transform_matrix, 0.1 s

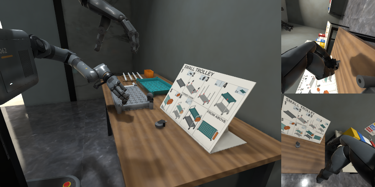R 501 -152 382, -1 0 -100, 97 -26 -1, 96, tips 17 -13 122, 29 106 123, 6 107 125, -18 107 121. L 531 91 112, 66 -21 -72, -2 95 -30, 24, tips 16 -23 123, 25 -58 124, 6 -69 124, -14 -43 56. Base. Camera 502 -655 413, 14 93 -35, 99 -15 0
right matrix: 0.257 0.966 -0.008 0.501 0.966 -0.257 0.003 -0.152 0.001 -0.009 -1.000 0.382; gripper: 0.096; thumb: 0.017 -0.013 0.122; index: 0.029 0.106 0.123; middle: 0.006 0.107 0.125; ring: -0.018 0.107 0.121
left matrix: -0.750 -0.018 0.662 0.531 -0.212 0.953 -0.215 0.091 -0.627 -0.301 -0.718 0.112; gripper: 0.024; thumb: 0.016 -0.023 0.123; index: 0.025 -0.058 0.124; middle: 0.006 -0.069 0.124; ring: -0.014 -0.043 0.056
base: 0.000 0.000 0.000

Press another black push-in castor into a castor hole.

right matrix: 0.257 0.966 -0.008 0.501 0.966 -0.257 0.002 -0.152 0.000 -0.008 -1.000 0.382
left matrix: -0.646 0.056 0.761 0.518 -0.198 0.951 -0.237 0.109 -0.737 -0.304 -0.603 0.113; gripper: 0.009; thumb: 0.021 -0.060 0.109; index: 0.024 -0.043 0.117; middle: 0.006 -0.051 0.118; ring: -0.013 -0.042 0.057
